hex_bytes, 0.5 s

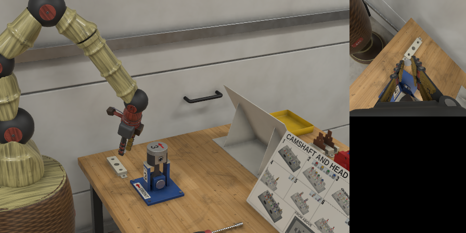R -169 941 1648, -20 89 41, 37 -32 87, 22. Base. Camera 1092, 1 44 90, 100 -2 0

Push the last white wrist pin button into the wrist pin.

60761B5A6618AB6B40E80800800800
